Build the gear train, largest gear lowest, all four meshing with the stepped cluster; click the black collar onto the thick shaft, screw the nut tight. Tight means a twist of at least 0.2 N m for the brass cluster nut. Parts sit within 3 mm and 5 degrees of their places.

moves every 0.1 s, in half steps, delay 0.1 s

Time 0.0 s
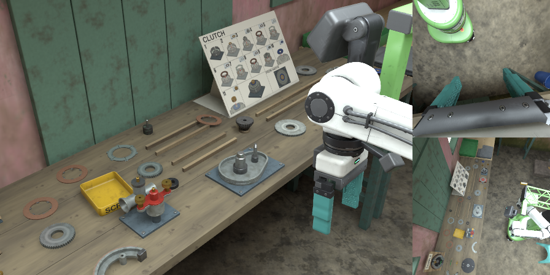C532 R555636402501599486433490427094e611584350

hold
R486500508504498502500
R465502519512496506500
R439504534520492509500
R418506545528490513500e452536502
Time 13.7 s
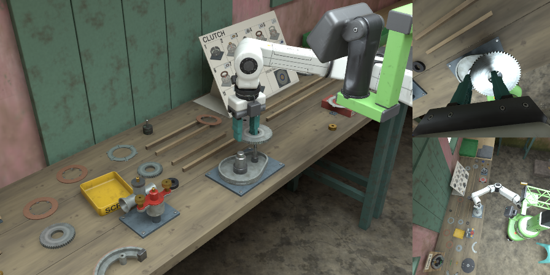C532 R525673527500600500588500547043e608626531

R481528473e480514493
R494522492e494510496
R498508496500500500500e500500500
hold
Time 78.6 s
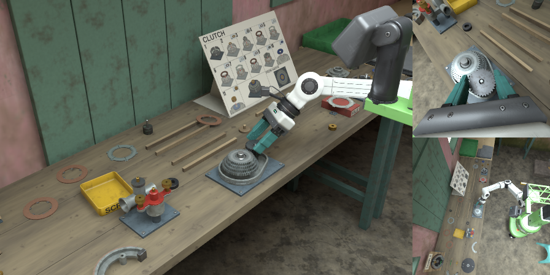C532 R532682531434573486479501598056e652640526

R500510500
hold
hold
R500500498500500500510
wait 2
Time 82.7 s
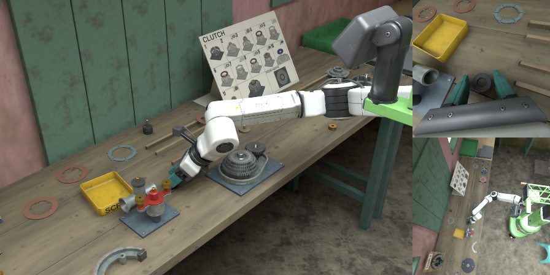C532 R470697510436574520529500596053e588639518

R500500500500500500460
R500500500500500500460
R500500498500500500460
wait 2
R500498500500500500460
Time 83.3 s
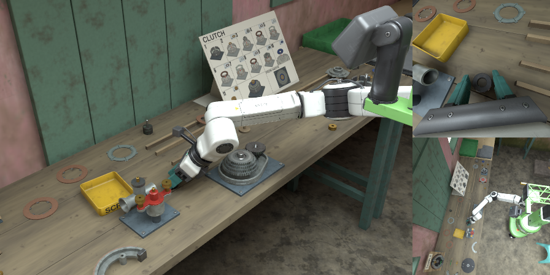C532 R470697510436574520529500596046e588640518

R500498500500500500490
R500498500500500500490
R500498500500500500490
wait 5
R506476502
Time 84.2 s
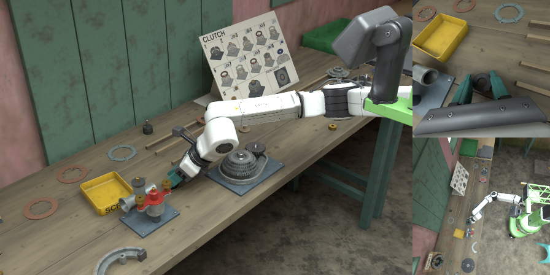C532 R470697510436574520529500596040e588639518

R518452503500498500500
R542438511
R567438514500496500500
R583444517500494500500
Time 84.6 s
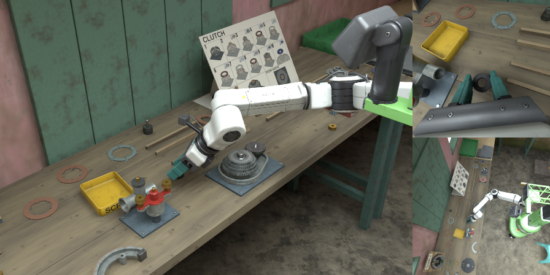C532 R476688511435574519528500596040e592636522

R591450519498494500500
R593456521498494498500
R595458521500494498500
R597464521500494500500
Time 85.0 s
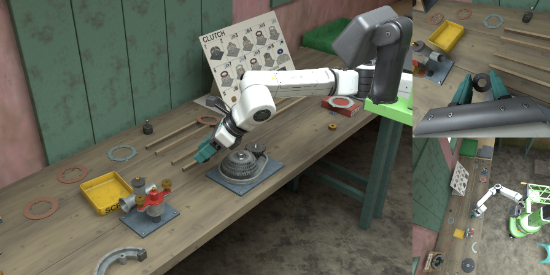C532 R495677515435574516524500597040e611632529

R597470521500496500500
R591480519500496500500e594482509
R579494517500494498500
R552514510
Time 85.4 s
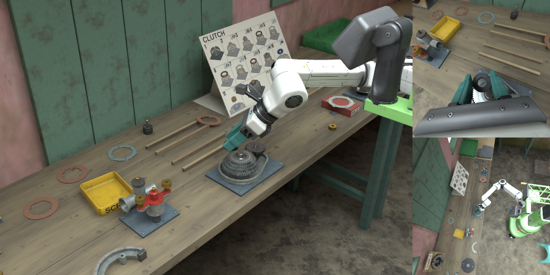C532 R515672519434574514520500598040e631629533

R524526505
R506522502
R502508502
hold
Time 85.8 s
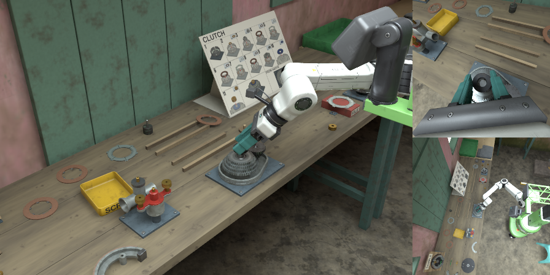C532 R520676520434574513519500598040e639630532

hold
hold
R500502500
R500508500
R502510500500500502500
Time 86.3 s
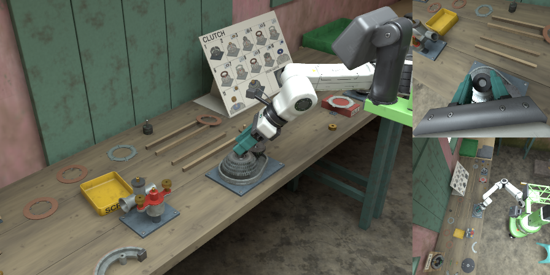C532 R520676521434574513519500598040e639630532

R502510500
R500510500
R500512500
R500510500
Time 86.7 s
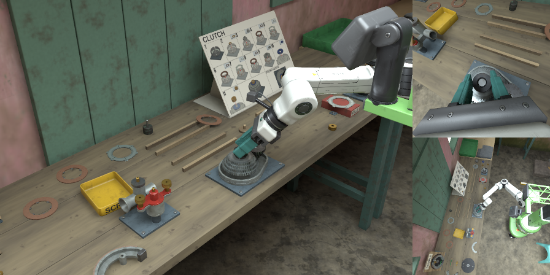C532 R520679521434574513519500598040e640632531

R502506500
hold
hold
hold
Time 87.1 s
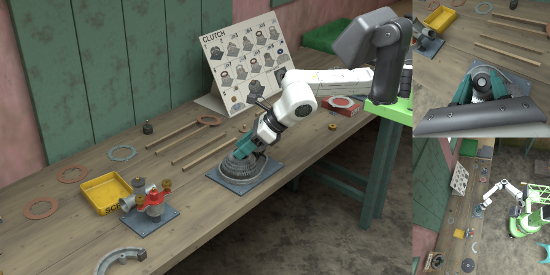C532 R520680521434574513519500598040e640633531

R500502500
R500508500
R500512500
R502516500
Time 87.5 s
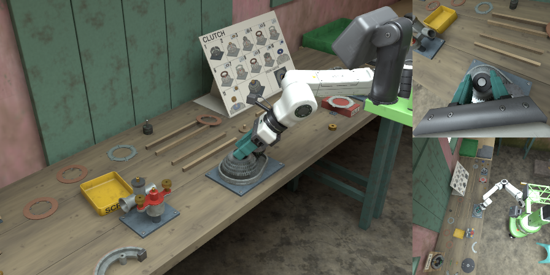C532 R520680521433574513519500598040e640633531

R502520500
R502522500
hold
hold
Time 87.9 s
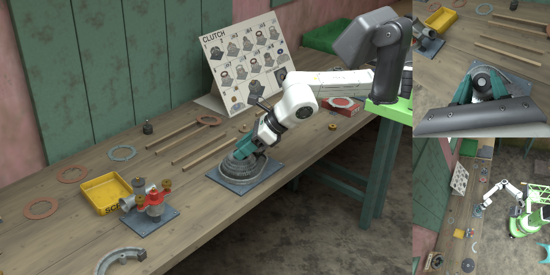C532 R520681521432572513519500598040e641634530

R502508500
R502498500
R502496500
R502494500
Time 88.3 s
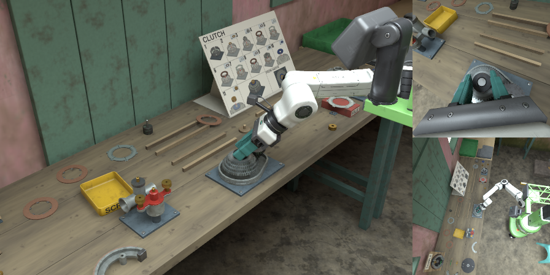C532 R520681521433573513519500598040e640634531

hold
hold
R500498500500500500500
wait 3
R502498500500500500512
hold
hold
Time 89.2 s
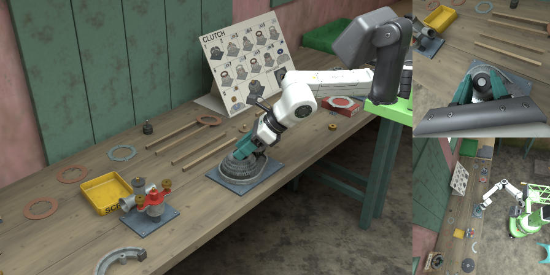C532 R520681521434574513519500598040e640634531

hold
hold
hold
R502490500
R506466504500502500500
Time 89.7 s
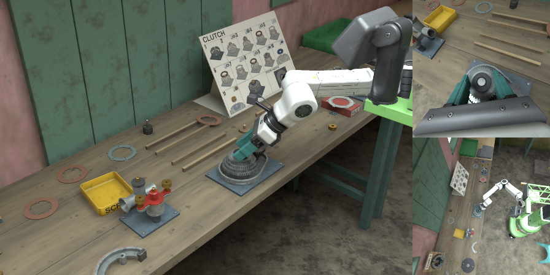C532 R520681521434574513519500598052e640634531

R521448515500508498500
R547450536500516498500
R572466552500522500488
R584482561498526500500
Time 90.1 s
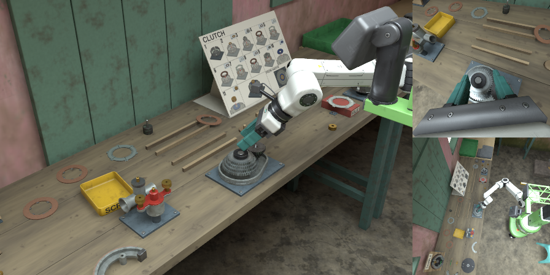C532 R525672524435574517525500597052e644629532

R588496563498526498500
R588504565498526498500
R590508565500528498500
R590510565500528498500e571498470
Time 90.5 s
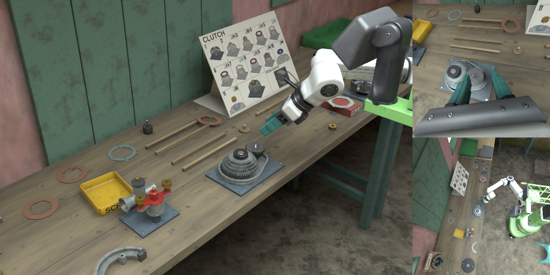C532 R544670538440575528543501590043e662628527

R590510563500528498500e567494470
R590508565498528498500
R590508565498528498500
R590508565500528498500
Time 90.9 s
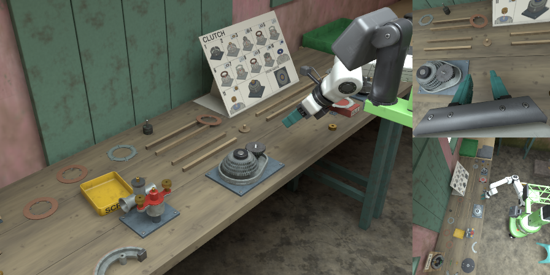C532 R563672551447576539560501580040e676627520

R590510563500528498500
R592512563498528498500
R592514563498528498500
R590518561500526498500
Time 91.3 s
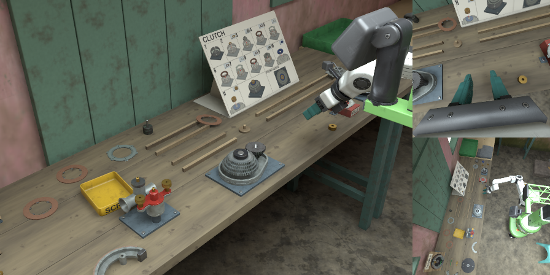C532 R582675565457577548575501566040e687628513

R586528559500526498500
R578542553500524498500
R560552542500518498500e511518482
R533550523500510500500
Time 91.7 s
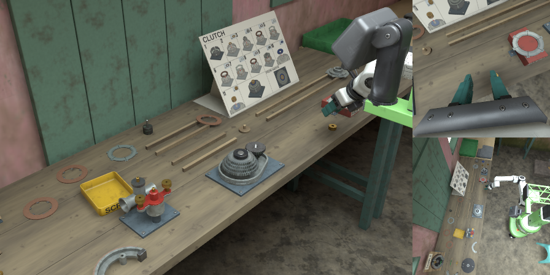C532 R601681578468577555586500550040e693630507

R512542508500504500500
R502524500
R500508500
R500502500
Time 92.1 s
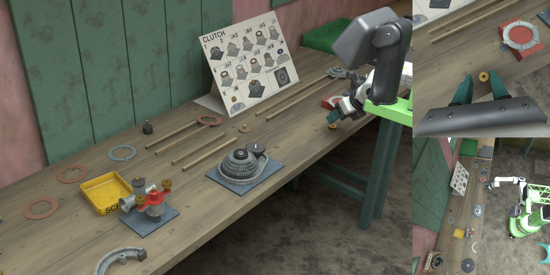C532 R605690581471577556589500546040e693634505

hold
hold
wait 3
R498498498
hold
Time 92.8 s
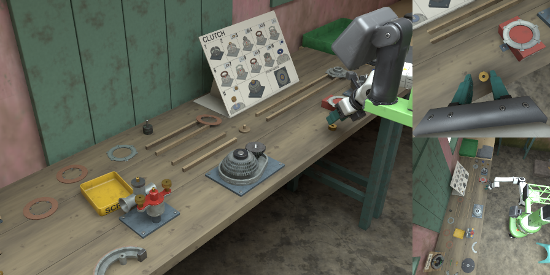C532 R605690581471577556589500546040e693634505

hold
hold
R500508508496500498500
R500518514492500496500
R500520512484500491500
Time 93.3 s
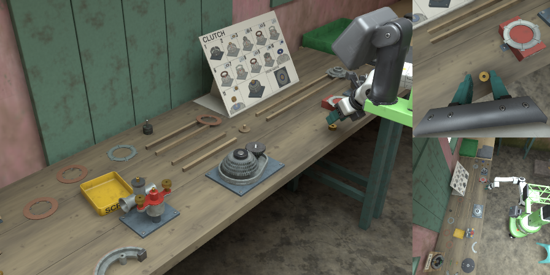C532 R605690581471578555589500546040e692634506

R500514504478500487500
R500510500471500485500
R500512500467500483500
R500512500467500483500
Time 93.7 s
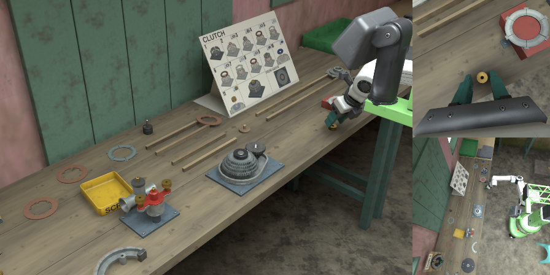C532 R605694583478588542589500546040e686630513

R500510500467500483500
R500510500469500483500
R500510500473500485500
R500512500476500487500
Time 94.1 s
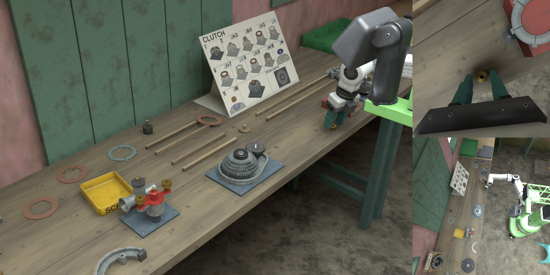C532 R605696583489597520589500546040e676626521

R500512500480500489500
R500512500482500491500
R500510500486500492500
R500506500492500494500
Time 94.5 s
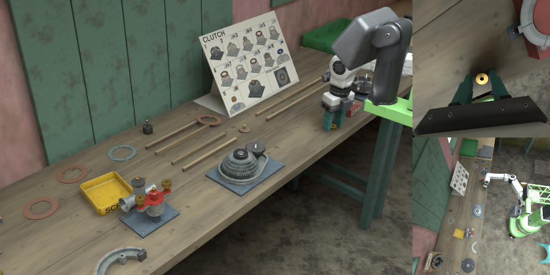C532 R605699583498600504589500547040e666625526

hold
hold
R500498500500500500460
hold
hold
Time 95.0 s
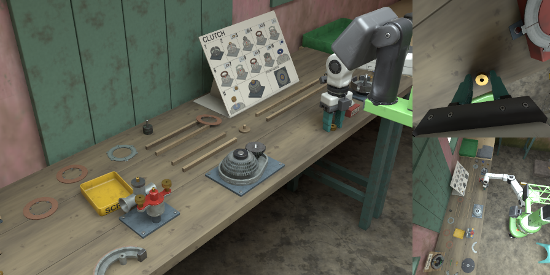C532 R605700583500600500588500547040e664625527

hold
hold
hold
hold
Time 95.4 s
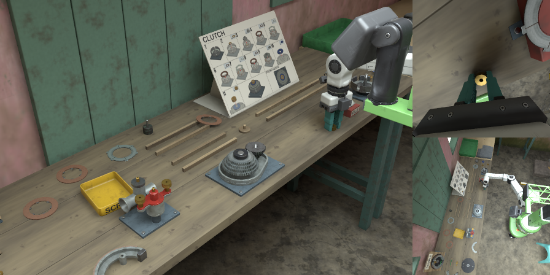C532 R605700583500600500588500547026e664625527

hold
R498472498500498500500
R494446494500494500500
R486440488500482500500
R477452483500472500500
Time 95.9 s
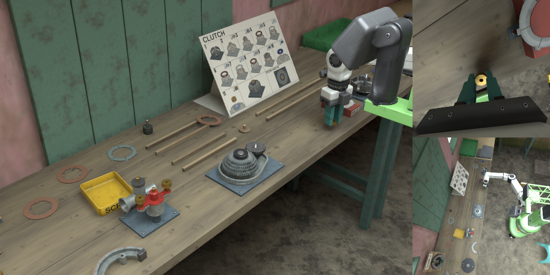C532 R604693582500600500587500550026e664622528

R471464479500466500500
R469476477500462500500
R469484477500462500500
R469488477498462500500
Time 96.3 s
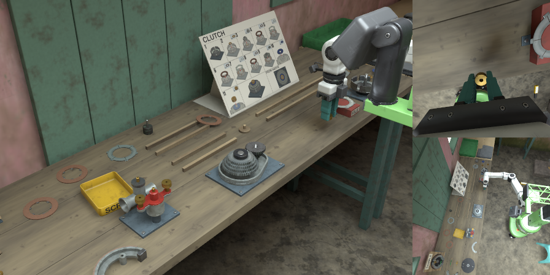C532 R598686578500600501571499570026e664617529

R467490477498462500500
R467492477500462500500
R469490477500462502500
R469490477500462502500
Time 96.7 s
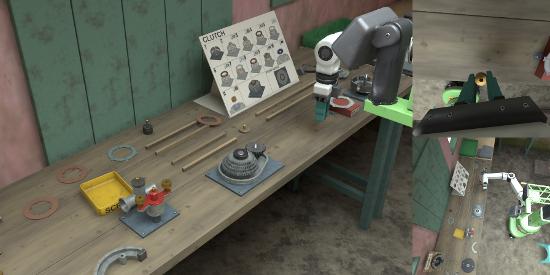C532 R591684573500600500549500587026e661616530

R467488477500462500500
R467490477500462500500
R469490477500462500500
R469490475500462500500
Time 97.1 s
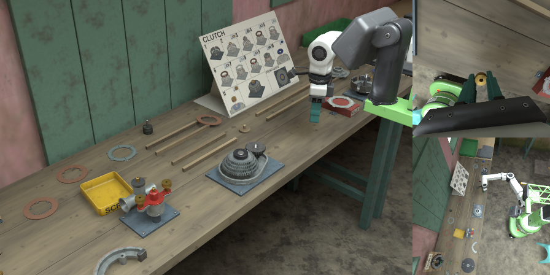C532 R584682568500600500522500597026e658614531

R469490477500462500500
R469490477500462500500
R469490477500460500500
R469490477500462500500
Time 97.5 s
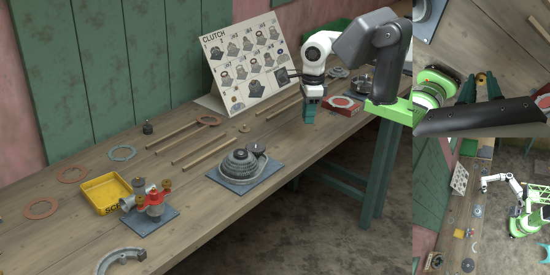C532 R577680563500600500493500600026e655613532

R469490477500462500500
R467488477500462500500
R469488477500462500500e478502505
R469490477500462500500
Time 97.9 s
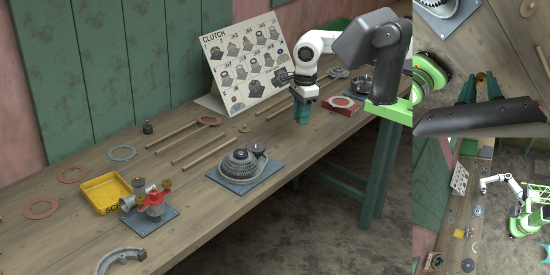C532 R571678558500600500466500594026e650611534

R467492477500462500500
R469490477500462500500
R469490475500462500500
R469490477500462500500
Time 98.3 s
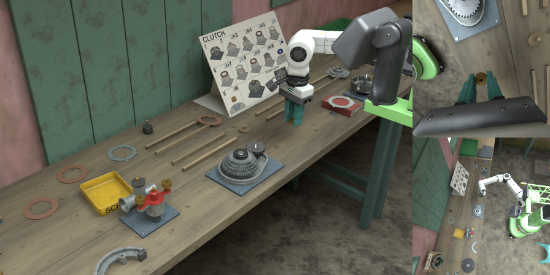C532 R564676553500600500441500580026e645611535

R467490477500462500500
R469490477500462500500
R469490477500462500500
R469490477500462500500
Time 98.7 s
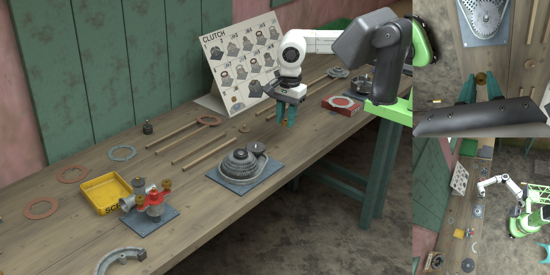C532 R557674548500600500420500560026e639610535

R469488477500462500500
R469488477500462500500
R469490477500462500500
R469490477498462500500
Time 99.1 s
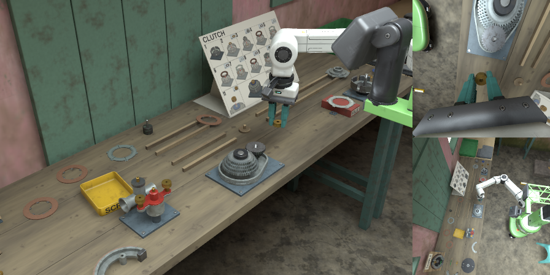C532 R551672543500600500406500535026e634608536

R467490477498462500500
R467490477500462500500
R469490477500462500500
R469490477500462500500
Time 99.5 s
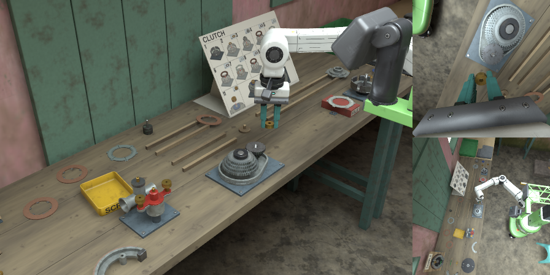C532 R544670538500600500400500508026e627607536

R469494477500462502500
R469500477500462502500
R471514479500466500500
R475526481500470500500
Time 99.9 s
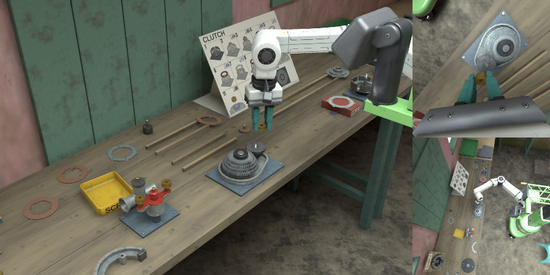C532 R537670534499600500402499480026e621606536

R484538489500480500500
R494540494500490500500
R498528498
R500512500
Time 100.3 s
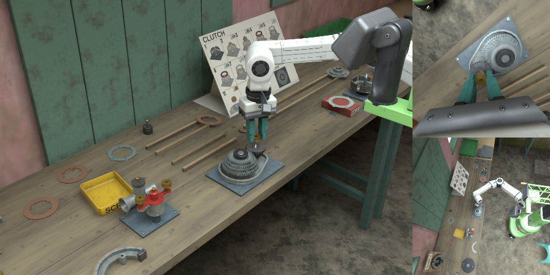C532 R534678531500600499405500467026e616610535

hold
hold
hold
R500502500
R500506498
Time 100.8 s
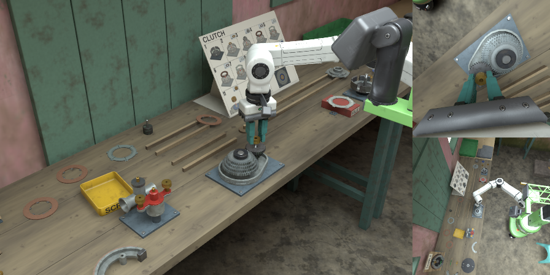C532 R534679532500600500405500467026e616611535

R500510498
R502510500
R502510500
R500510498
